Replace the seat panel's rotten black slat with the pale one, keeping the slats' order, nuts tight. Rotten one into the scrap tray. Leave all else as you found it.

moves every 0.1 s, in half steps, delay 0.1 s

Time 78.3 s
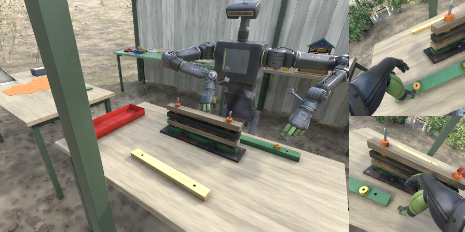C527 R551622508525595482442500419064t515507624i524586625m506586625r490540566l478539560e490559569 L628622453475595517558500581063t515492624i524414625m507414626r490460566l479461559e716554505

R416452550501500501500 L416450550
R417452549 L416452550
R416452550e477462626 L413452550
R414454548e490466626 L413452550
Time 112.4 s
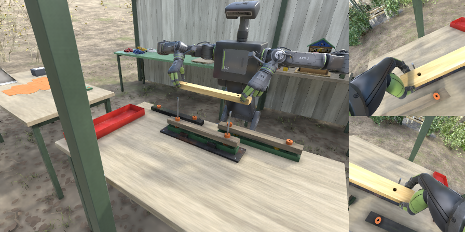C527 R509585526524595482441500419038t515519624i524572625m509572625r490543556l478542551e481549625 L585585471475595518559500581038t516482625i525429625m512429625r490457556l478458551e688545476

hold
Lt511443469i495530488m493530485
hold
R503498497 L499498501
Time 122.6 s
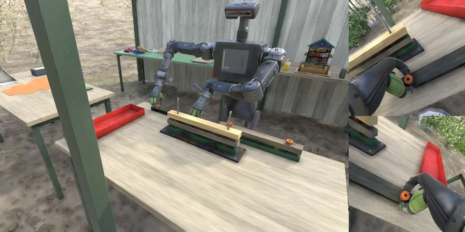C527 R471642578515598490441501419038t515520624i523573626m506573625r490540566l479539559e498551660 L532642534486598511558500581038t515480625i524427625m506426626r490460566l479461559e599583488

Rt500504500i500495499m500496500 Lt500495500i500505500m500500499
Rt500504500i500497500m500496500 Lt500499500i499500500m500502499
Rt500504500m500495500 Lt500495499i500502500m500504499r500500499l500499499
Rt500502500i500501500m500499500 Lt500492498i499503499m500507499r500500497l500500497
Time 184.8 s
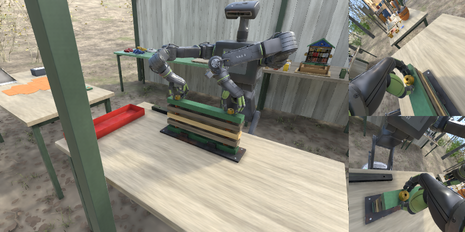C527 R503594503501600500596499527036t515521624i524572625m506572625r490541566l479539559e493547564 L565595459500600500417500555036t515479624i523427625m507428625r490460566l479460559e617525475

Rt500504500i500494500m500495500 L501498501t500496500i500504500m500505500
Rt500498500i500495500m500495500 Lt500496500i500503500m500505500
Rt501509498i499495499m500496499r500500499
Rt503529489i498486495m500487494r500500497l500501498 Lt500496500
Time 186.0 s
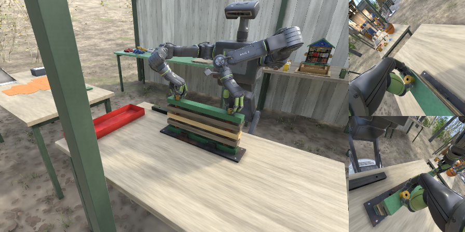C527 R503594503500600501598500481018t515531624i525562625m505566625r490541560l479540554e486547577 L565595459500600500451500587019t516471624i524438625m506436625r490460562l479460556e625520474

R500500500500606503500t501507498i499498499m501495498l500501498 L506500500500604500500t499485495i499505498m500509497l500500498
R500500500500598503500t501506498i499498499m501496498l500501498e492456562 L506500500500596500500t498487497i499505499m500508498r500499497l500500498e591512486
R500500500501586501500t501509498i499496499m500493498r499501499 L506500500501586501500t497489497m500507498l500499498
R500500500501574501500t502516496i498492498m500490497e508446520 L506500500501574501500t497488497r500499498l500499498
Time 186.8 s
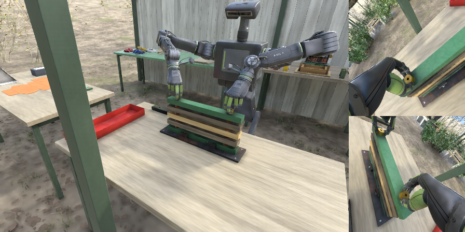C527 R504594503500600500505500400019t516530624i524563625m507565625r490542556l478541551e483529599 L565595459500600500574500567020t516471624i524436625m507435626r490459556l478458551e658524470

R497500500500570500500t501521493i498491497 L504502499501566499500t499487496i498508498m499510496
R497498500500568500500t501518494i498492498m500491497 L503502500500566500500t499486496i498510497e517546489
R499498501501568501500t500516495i498493498m500492497 L504502499501566501500t499487496i499509497e513564485
R497498500501570501500t500514495i498494498m500493497 L504502499503568500500
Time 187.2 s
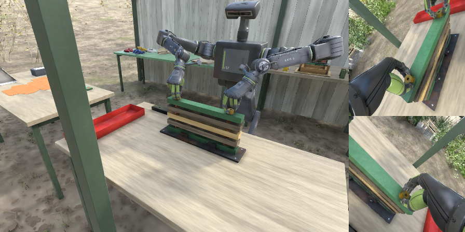C527 R504594503501600499456500410019t516530624i524563625m506565625r490543556l478542551e484529594 L565595459500600500597500523020t516470624i524436626m506436626r490457556l478458551e663530469

R499498501501572501500t500512496i498495498 L504502499501570499500
R499498501501578501500t500513496 L504502499500576497500
R499498501500586500500t501518495i499492498m500491497 L504502499501584499500
R501498501500598500500t502526491i498489497m500488495e543494419 L504502499501596499500e426530485
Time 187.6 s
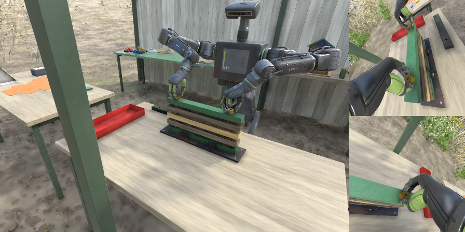C527 R504594503500600499416500446020t515529624i523563625m506565625r490543556l478542551e488526581 L565595459500600499595500470019t516470624i524436625m506435626r490457556l478458551e661541466

R501498501503608500500t502528489i498488496m500487494 L504502499500608497500t498486496i498510497m500512496
R503498503503614500500e554506417 L504502499500614497500e384516496
R503498503503614500500t502525491i498490497m500487495e558498427 L503502497501614499500t498486496m500513495
R503498503500592500500t502523492m500488495e549496444 L503502500501594499500m500511496
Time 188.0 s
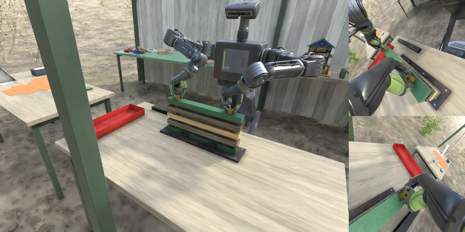C527 R504594503500600499403500522019t514530624i524563625m506565625r490543556l478542551e498526564 L565595459500600499547500412019t515470624i524436625m506435626r490457556l478458551e642546465

R504498502500560500500t502520493i498491497m499489496 L503502500500562497500t499488496i498509497m500510496
R503498503500530500500t501510498i499496499m500494498 L503502500499532496500t499494499i499504499m500505499
Rt500499500i500499500m500500499 Lt501500500i500499500m500499500
Rt500498500i500502500m500502500 Lt500502500i500497500m500497500
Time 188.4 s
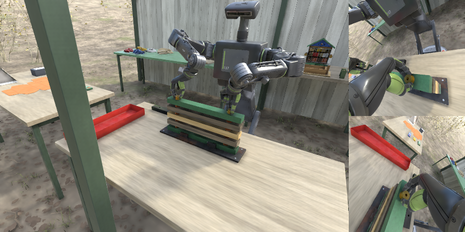C527 R503594503499600500425500567019t515530624i524563625m506565625r490543556l478542551e505527556 L565595459500600500498500400019t515470624i524436625m505435626r490457556l478458551e627546467

Rt500496500i500504500m500505500 Lt500504500i500496500m500495500
R504498502499490499500t500492500i499508500m500508500r500498502l500499502 L504500502500490500500t500508500i500493500m500493500r500502502l500501502
R503498503499478499500i499508500m500506500r500499504l500499503 L503498503500476500500m501494500r500501504l500501503
R500496503500448500500t500496500i500505500m500502500r500498507l501498505 L503498503500448500500r500502507l501503504e546496490
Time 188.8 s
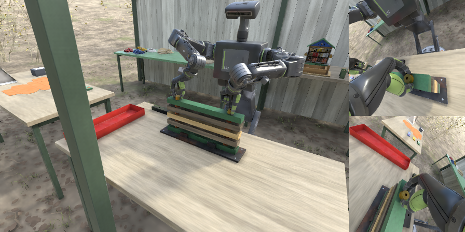C527 R504595503500600500424500565029t514525624i524568625m506570625r490543556l478542551e505526556 L565595459500600500500500400029t515474624i524431625m505429626r490457556l478459551e627546467

R499496501500412500500i500501500l501499503e474474543 L503498503500414500500i499499500m501500499l501501505
R500498503499392499500r500500504l501498504 L504496504500392500500r500500504
R500496503499386499500r500500502l501499504e453484576 L503496503500384500500r500500502l500500503
R498498504499390499500r500500502l501499503 L501498504501388501500i500501500m500501500r500500502
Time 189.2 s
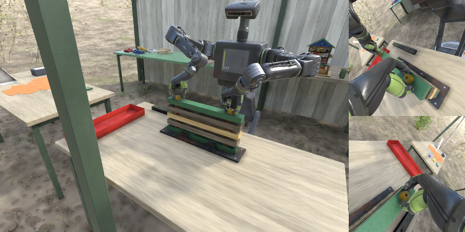C527 R504594503500600500401500512036t514521624i524573625m506572625r490541563l479540556e499522565 L566595459501600500554499416037t515478624i524427626m506427625r490459563l479461557e644545465

R496498504499398499500l500500502e456504582 L498496504501396501500l500500502
R497498503499408499500r500500501 L498496504500406503500r500500502e552456515
R497500503500420500500r500499501 L498498504500418503500r500501501
R497500503500430500500 L500498503501428501500
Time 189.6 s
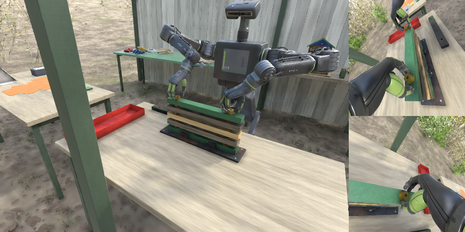C527 R504594503501600500421501439036t514521624i523572625m506572625r490541565l479539559e490522583 L566595459501600500598499479036t515479624i524428626m506428625r490459565l478461559e662539467

R499500501499434499500e481516550 L500498503500432500500e500454511
R499498501499434499500e488506543 L500496503500432500500e493466507
R498496504499432499500 L501496504500432500500e490500498
R500498503499432499500 L500498503500432500500e482524489
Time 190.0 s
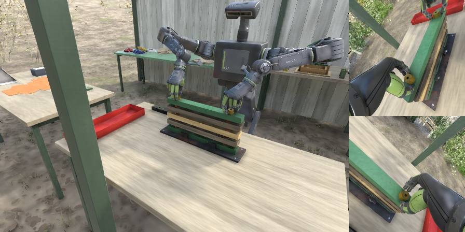C527 R504595503501600500463500407036t514521624i523572625m506572625r490540566l479539560e485525594 L566595459500600500595500531036t515479624i524428626m506428625r490460566l478461559e664530469

R501500501500432500500 L500498500500430500500
R501498499500430500500e484548506 L500498500500430500500
R501498501500430497500 L499498501500432500500
R501498504500432497500 L499498501500432500500
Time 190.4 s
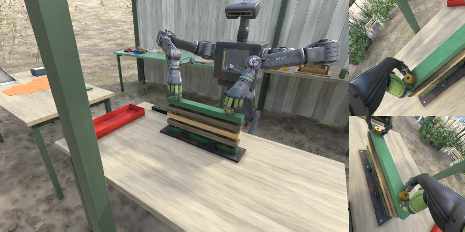C527 R504594503500600500513500401036t514521624i523572625m506572625r490540566l479539560e482532598 L566595459500600501567500574036t515479624i524428626m506428625r490460566l478461559e658532468

R501498504500424500500 L500498503500426500500
R503498503499416501500 L501498501500418500500
R504498502499406499500 L501498501500408500500
R503498500499394499500e520528413 L501498501500396500500e400496513
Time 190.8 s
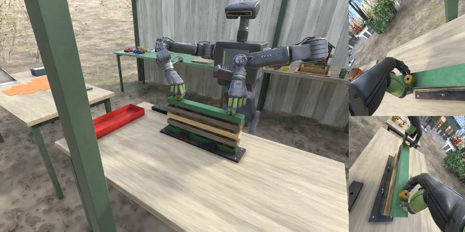C527 R503594503500600501564501423036t514521624i523572625m506572625r490540566l479539560e481542593 L565595459499600500517500599036t515479624i524428626m506428625r490460566l478461559e644530468

R503498500499386499500 L501500501501388499500e399494520
R503498500499386499500 L501500501501386499500e403482530
R506498500499394499500 L501498501500394500500e415476535
R504496502500424500500 L501494501499424499500e441486528
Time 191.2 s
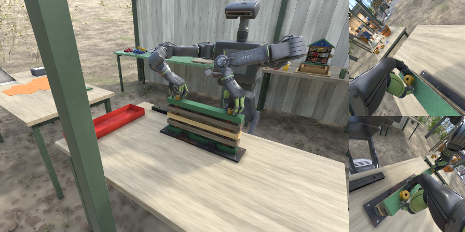C527 R503595503500600500600500495036t514521624i523572625m506572625r490540566l479539560e488546573 L565596459499600500439499579036t515479624i524428626m506428625r490460566l478461559e624528472

R503496503500456503500t501505500i500495500m500495500 L503494503500456500500t500496500i500506500m500505500e468494516
R503498503500480503500 L503496503500482500500
R503498503500494503500t500505500i500495500m500495500 L501498501500496500500t500496500i500506500
Rt500504500i500495500m500495500 Lt500497500i500504500m500505500
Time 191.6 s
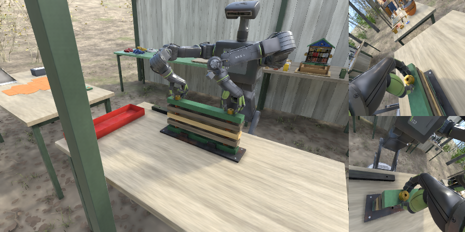C527 R503594503501600500594499534029t515524624i523569626m506568625r490540566l479539560e494546563 L565595459500600500413500549029t515476624i524432626m506431625r490460566l478461559e616525476

R501498501501504501500t500504500i500496500 L503500500500504500500t499497500i500503500
R501498501500516500500t500506499i500497499m500498499 L503498500500516500500t499497500
R501498501500536500500t502521493i499491497m499491496r500501498l500500498 L503498500500536500500t499500500m499500500
R501498501500570503500t504535484i498484493m499484492r500500497l501500497 L503498503500570500500t502478493i498512496m499509496r500500499l501500499
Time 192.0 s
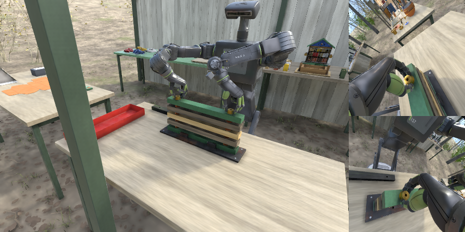C527 R503594503500600501596500530022t515527625i524564625m506565625r490540566l479539560e493547564 L565595459500600500416500554023t515474624i524436626m506436625r490460566l478461559e616525476

R501498501500598503500t505535484i497483494m499483492r500500497e453494590 L503498503500598500500t505461482i497520492m499518491r500500497l501500497e563476488
R503498503501612501500t504535484i497482493m499480491r500500497l501501497 L504498502501612501500t505458479i497521491m500520490
R501498501501616501500r500500497e465480601 L504498502501616501500t503462482i497520492m500519491r500500497e595490482
R501498501500608503500t504531486i498483494m500481492r500500497l500500498 L504498502501608501500t501464484i497519493m499518492r500500497l500500498
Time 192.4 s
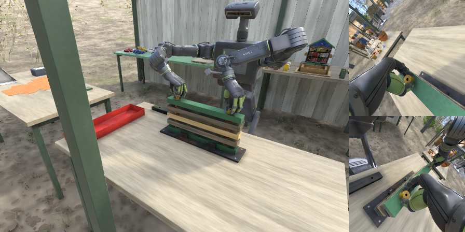C527 R503595503500600501593501464018t515531624i523563625m505565625r490540562l479539556e484546582 L565595459500600500467500594018t518470624i523438625m506436624r490460563l479460557e629521473

R500498500500600503500t503528489i498486496m502485494r500500497l500500498e489460568 L506500500501598501500t500470487i497515494m498516493l500500498e592510488
R499498499500590503500t502523491i498489496m502487495l500500498 L506500500500588500500t498477492i499513496m500512496r500500497l500500498
R499498501500578503500t501519493i498491497m501489496r500501497l500501498e506448524 L507500499500576500500t497484495i499509497m501508497r500500497l500499498
R499498501501570501500t501514496i498493498m500491497l500501498 L507500499501570501500t496489497i500507498m501506498l500499498
